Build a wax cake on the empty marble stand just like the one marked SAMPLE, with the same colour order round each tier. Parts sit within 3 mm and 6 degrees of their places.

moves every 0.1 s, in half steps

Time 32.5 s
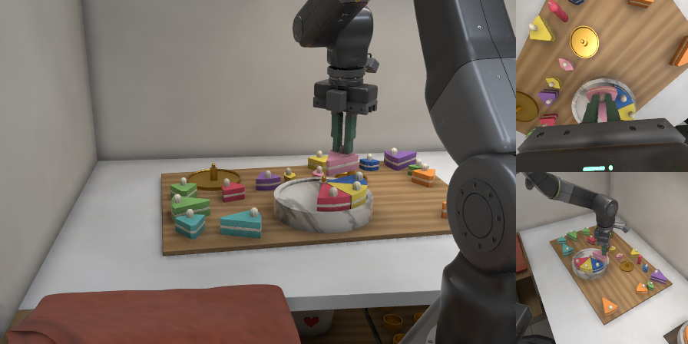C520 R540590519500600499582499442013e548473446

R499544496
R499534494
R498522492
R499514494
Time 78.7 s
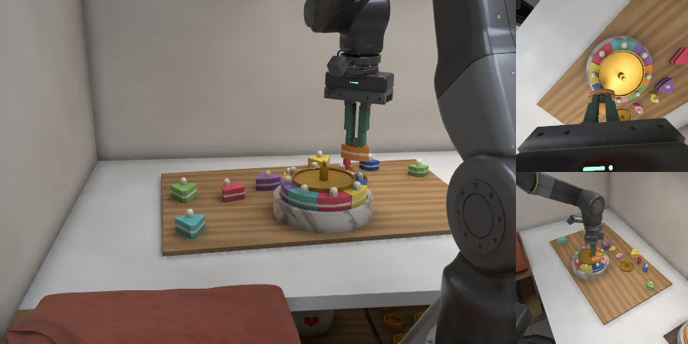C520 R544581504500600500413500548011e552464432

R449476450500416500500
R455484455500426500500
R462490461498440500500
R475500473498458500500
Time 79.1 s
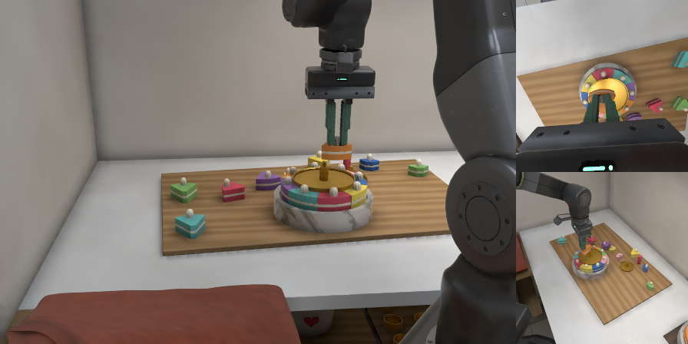C520 R533577494500600500400500492011e550461424

R486506483500474500500
R494508491500488502500
hold
R500498498500500500500
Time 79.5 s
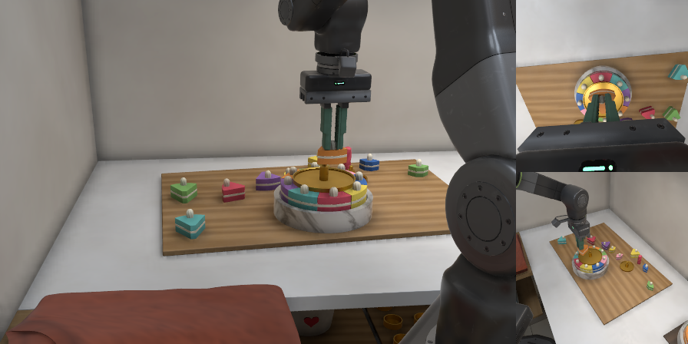C520 R532579493500600500401500484011e549461424

hold
R501502498
R501518498
R502532500
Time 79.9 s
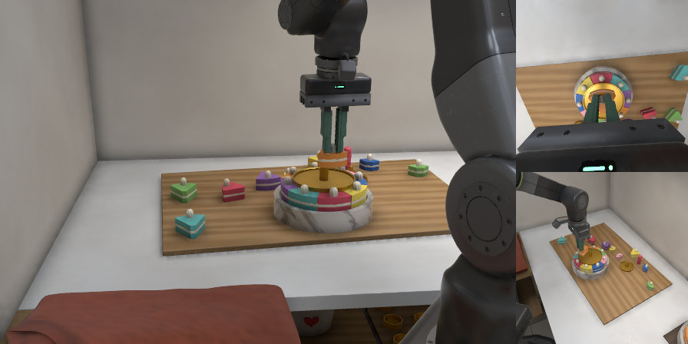C520 R532581493500600499401500484011e548461425

R500540500
R500540500
R500530500
R500520502
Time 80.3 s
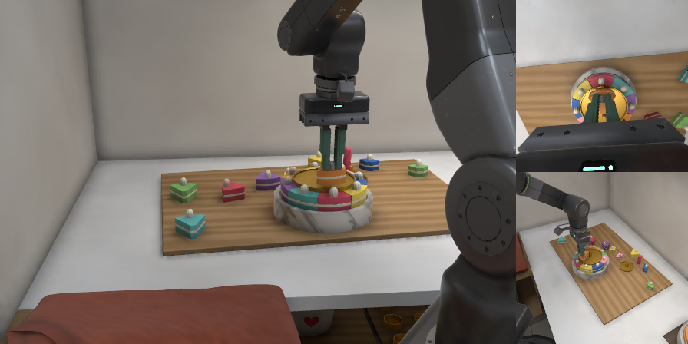C520 R532589494500600500401500484011e546464430

R500514500
R500510500
R500506498
hold
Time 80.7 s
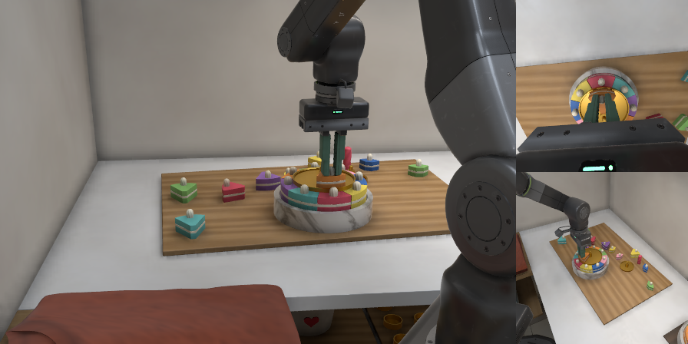C520 R532591494500600500401500484011e545465431

hold
hold
R501498498500500500515
hold
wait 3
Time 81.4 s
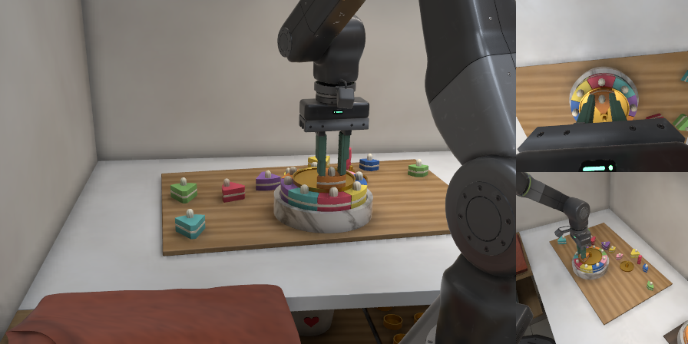C520 R532591494500600500401500484026e545465431

hold
R500490498
R498474499
R487458497
R473450492500498500500
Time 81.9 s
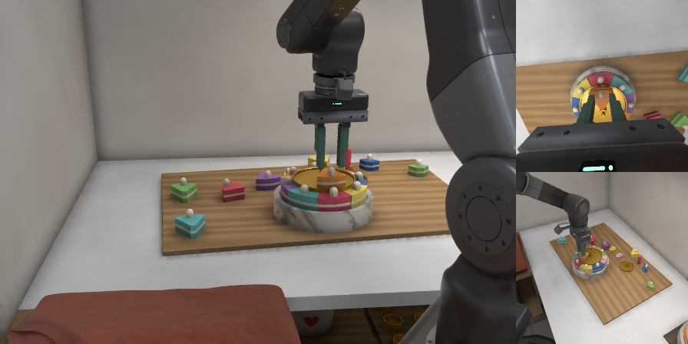C520 R531586494500600500401500484026e546464428

R450464489
R427488486500496500500
R406512485
R393524482500496500500
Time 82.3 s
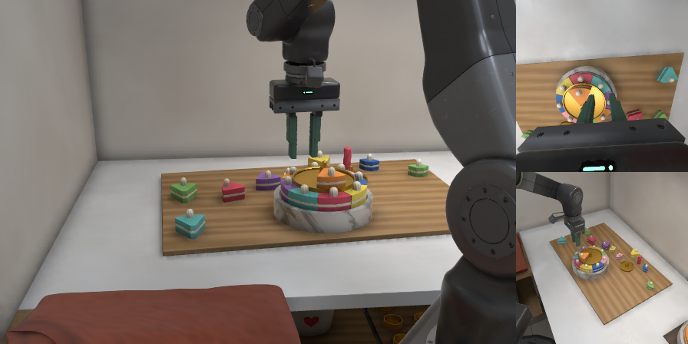C520 R516583492500600500402500481026e541464426

R389532481
R387534481500496502500
R387534481500496502500
R388534479500496502500
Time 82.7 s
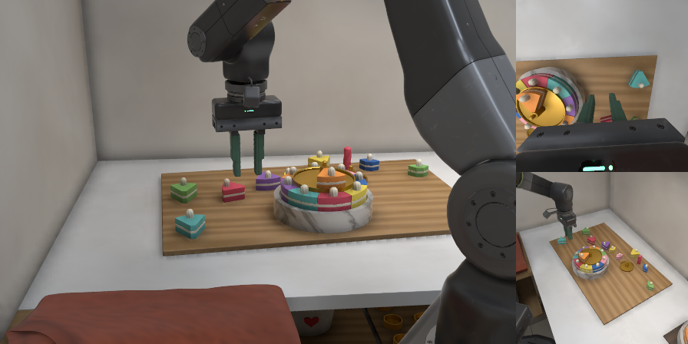C520 R492590488501600500402501479026e527470428

R397534481
R412534483500498502500
R433534487
R459530491500498500500
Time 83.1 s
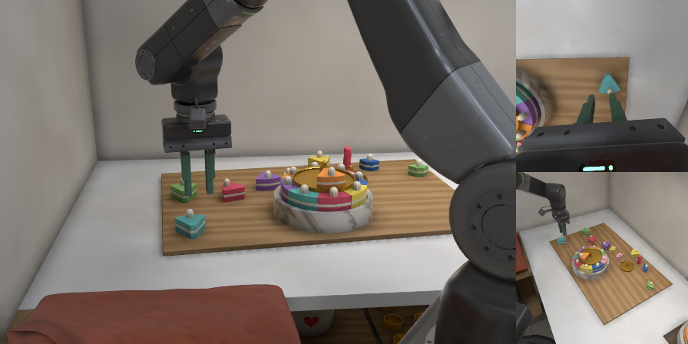C520 R473598485500600500403500477026e515477430

R481520496
R494508499
R500500500500500502500
hold
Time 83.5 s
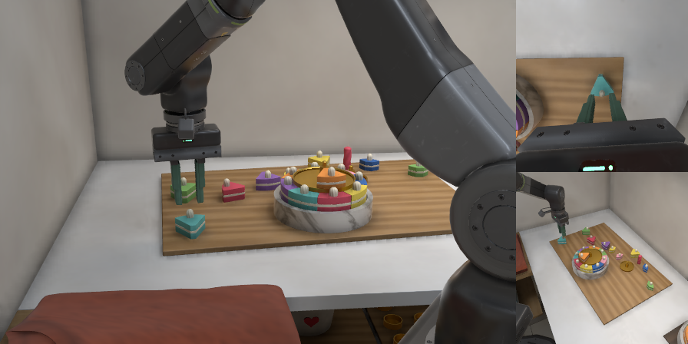C520 R470600485501600500403500476026e512480430

hold
hold
R501512498
R501526498
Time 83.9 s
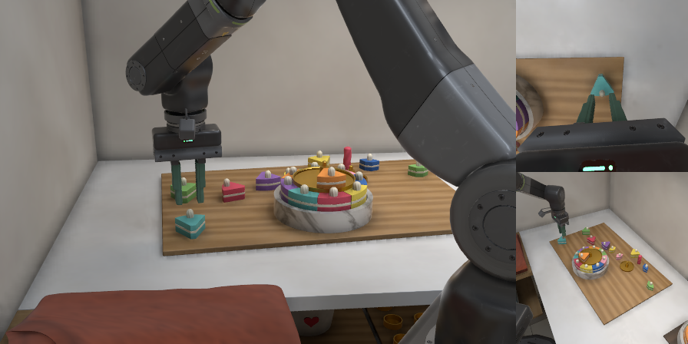C520 R470601485500600500403500476026e512480431

R500532498
R500526498500498500474
R501516498
hold
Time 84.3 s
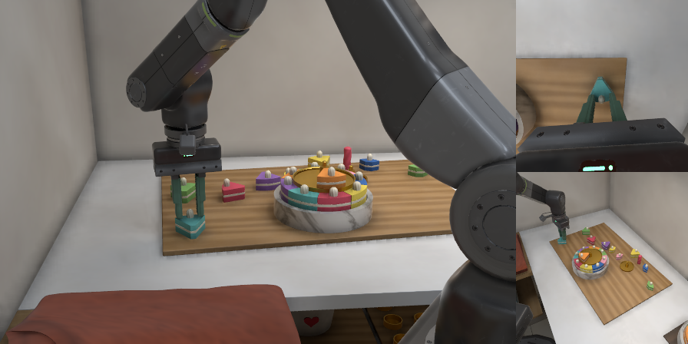C520 R470607485500600500403500476026e509483432

hold
hold
hold
R502496500500502500500
R506482501500506500500
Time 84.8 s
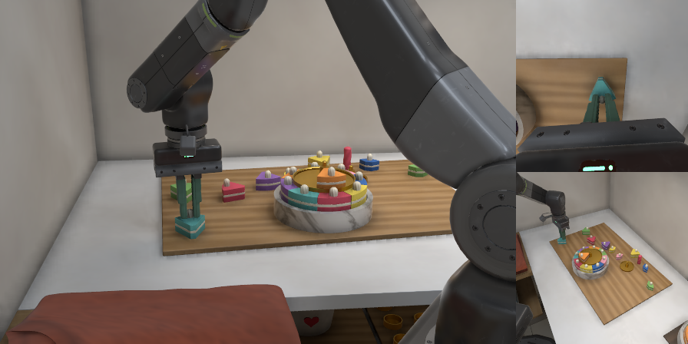C520 R470607485500600500403500476011e509483432

R517466502500514500500
R537458508500530500500
R556458512500548500500
R578458517500566500500
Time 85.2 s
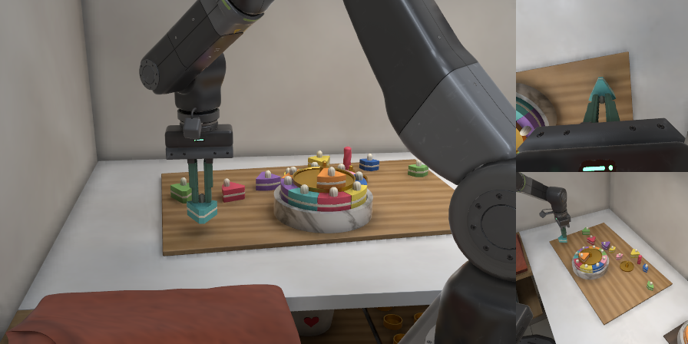C520 R477599486500600500400500497011e516477431

R593458522500580500500
R602456524500588500500
R604456523500590498500
R606456523500592498500
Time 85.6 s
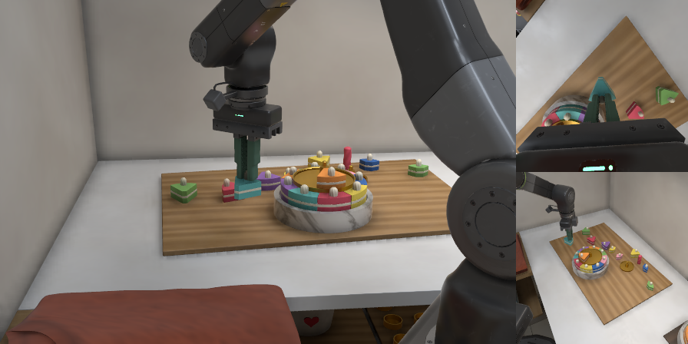C520 R498590491499600500418500557011e530470430

R604456523500592498500
R604456523500592500500
R604456523500590500500
R601458522500588498500
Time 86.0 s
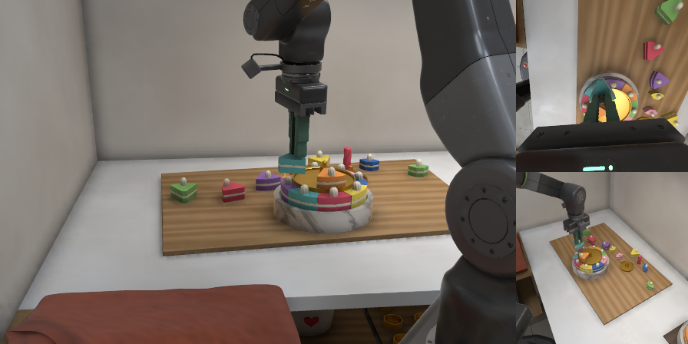C520 R520581496499600500472500596011e543464428

R597464519500584498500
R582476518500572498500
R567488513500558498500
R543504509500540498500
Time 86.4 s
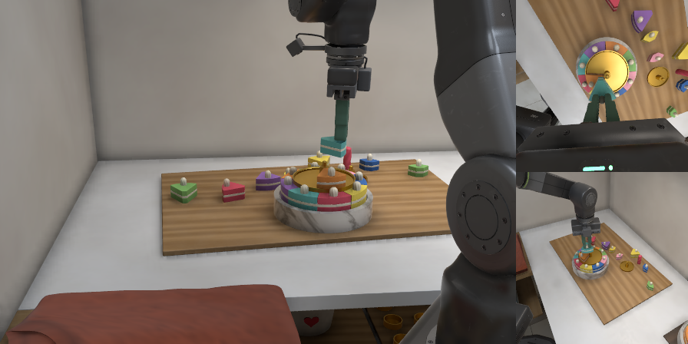C520 R536576500499600500521501598011e551462427

R525514502502522500500
R510512500502510500500
R502504500
hold
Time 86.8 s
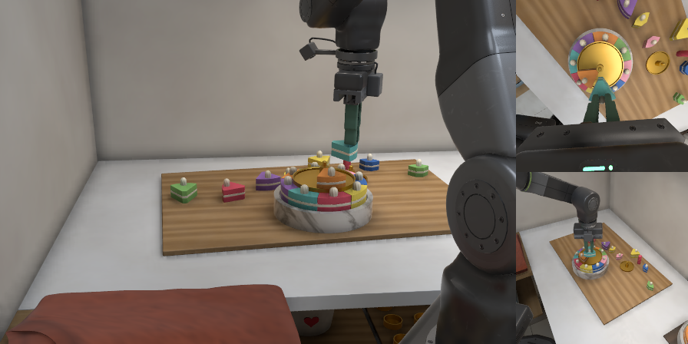C520 R541578501500600500536500593011e552462428

R500498498
R500502498
R500516498500498500500
R500532498
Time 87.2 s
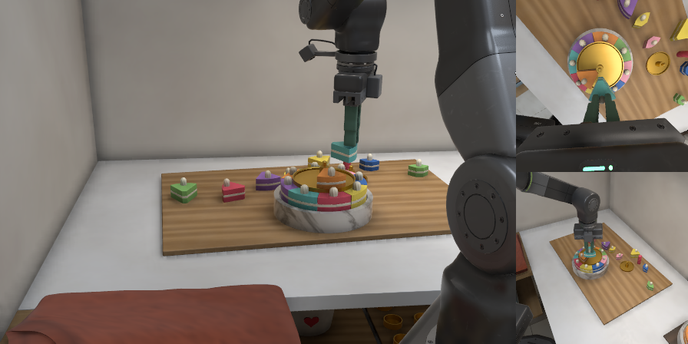C520 R541580501500600500535500594011e551463429

R498540499
R498540499
R498532499
R498522499
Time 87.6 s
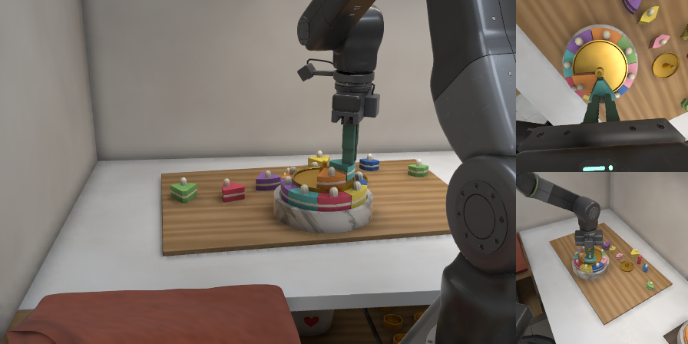C520 R541588501500600500535500594011e549466434

R498514499
R498510499
hold
hold
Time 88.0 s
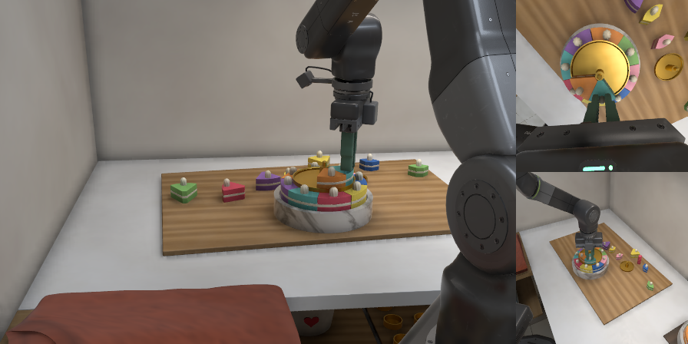C520 R540591501500600500535500594011e548467436

hold
R501500498500500500515
hold
hold
hold
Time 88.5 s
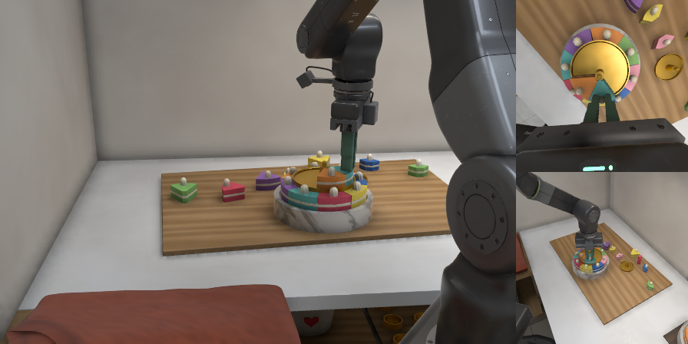C520 R540591501500600500535500594017e548467436

hold
hold
R500488498
R498472499
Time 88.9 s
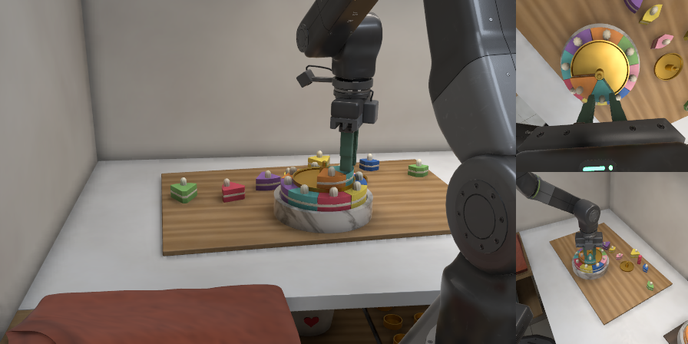C520 R540590501500600500535500594026e549466436

R488458501500498500500
R475452506500496500500
R456464514500494500500
R434486524500492500500
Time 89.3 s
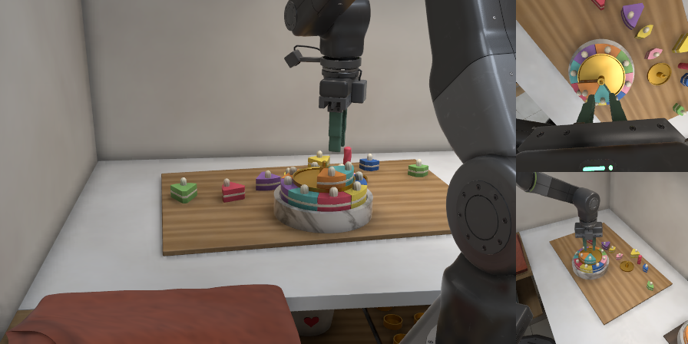C520 R535582503500600500532500595026e548465432

R415510530500488500500
R403526535500486500500
R397532536500486500500
R394534537500486502500
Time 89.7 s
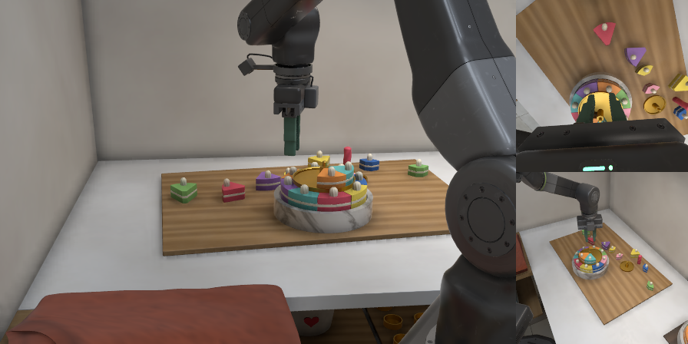C520 R516586511501600499523500597026e537472440

R394534537500486502500
R396534536502486501500
R405534532502486501500
R420534527500488502500
